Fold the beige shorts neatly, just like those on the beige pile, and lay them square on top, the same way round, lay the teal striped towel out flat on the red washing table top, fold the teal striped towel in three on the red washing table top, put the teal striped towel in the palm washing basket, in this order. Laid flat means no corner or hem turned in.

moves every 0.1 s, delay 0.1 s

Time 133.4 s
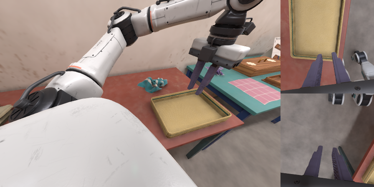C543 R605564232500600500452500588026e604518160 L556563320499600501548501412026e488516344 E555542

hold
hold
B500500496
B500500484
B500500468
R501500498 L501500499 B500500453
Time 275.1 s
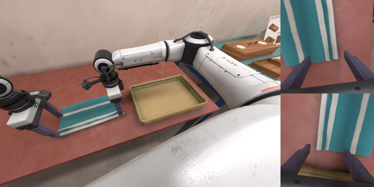C551 R472612317500600500464500593090e546538326 L405612291500600499535499406090e374535223 E475550

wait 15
R498501501500500500460 L500501502501500500460
R495502503500500500460 L500502505501500500460
R493503505500500500460 L501504508500499500460
R491505506 L501505510500499500469
R491506505 L500506510
R491507505501500500473 L500507509
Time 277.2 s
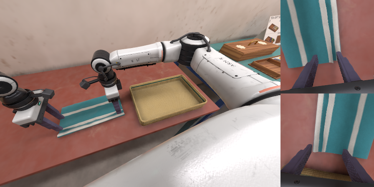C551 R469613319500600499464501593071e543539326 L405613294500600500536500407050e375536226 E475550

R494509504 L500509506
R496511502 L500511504
R498512502 L500512503
R499512502 L501512502
R499510501 L500510501
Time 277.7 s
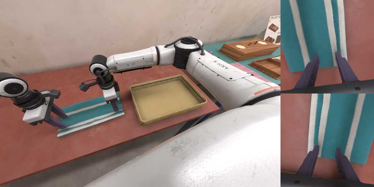C551 R466619321500600500464500593044e540542325 L405619298500600500536500407044e376538229 E475550

R499507500 L500507500
hold
L500501500
hold
hold
R500500500
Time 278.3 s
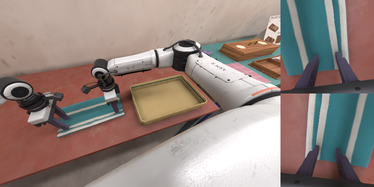C551 R466622321500600500464500593044e540544325 L405622298500600500536500407044e377540230 E475550

R500502500 L500501500
R501503500 L500502500
R500504500 L500502500
R500504500 L500501500
R500504500 L500502500
R500504500 L500502500
